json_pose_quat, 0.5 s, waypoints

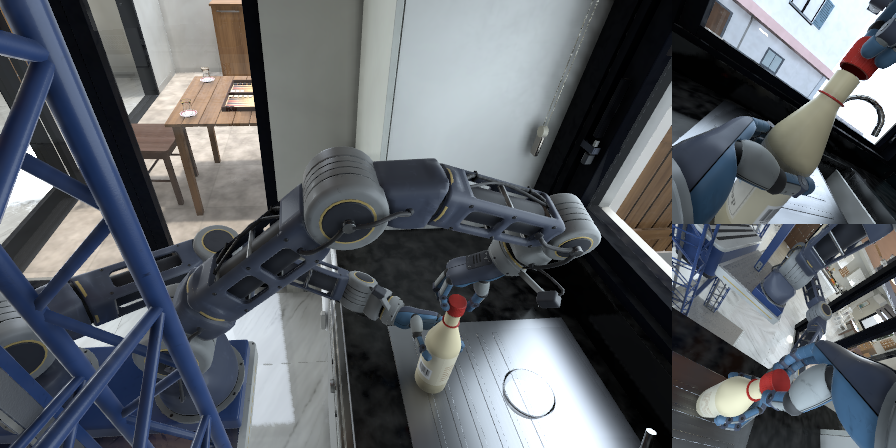R 229 -603 270, 0 0 -100, 28 96 0, 24, tips 13 20 105, 20 56 105, 5 57 105, -8 36 47. L 225 -605 129, -96 -26 -9, -26 97 0, 59, tips 14 -5 105, 18 -76 106, 4 -77 105, -10 -77 102. Camera -169 -352 796, 76 -7 -64, -7 -100 2
{"right": {"position": [0.229, -0.603, 0.270], "rotation": [0.000, 0.142, 0.990, 0.000], "gripper": 0.024, "thumb": [0.013, 0.020, 0.105], "index": [0.020, 0.056, 0.105], "middle": [0.005, 0.057, 0.105], "ring": [-0.008, 0.036, 0.047]}, "left": {"position": [0.225, -0.605, 0.129], "rotation": [0.670, 0.095, -0.731, 0.088], "gripper": 0.059, "thumb": [0.014, -0.005, 0.105], "index": [0.018, -0.076, 0.106], "middle": [0.004, -0.077, 0.105], "ring": [-0.010, -0.077, 0.102]}}

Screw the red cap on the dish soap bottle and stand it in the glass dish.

{"right": {"position": [0.230, -0.606, 0.265], "rotation": [0.009, 0.142, 0.987, 0.072], "gripper": 0.009, "thumb": [0.015, 0.042, 0.098], "index": [0.018, 0.045, 0.102], "middle": [0.005, 0.045, 0.101]}, "left": {"position": [0.225, -0.605, 0.128], "rotation": [0.670, 0.097, -0.731, 0.087], "gripper": 0.044, "thumb": [0.013, -0.033, 0.102], "index": [0.017, -0.060, 0.106], "middle": [0.003, -0.071, 0.105], "ring": [-0.010, -0.072, 0.102]}}
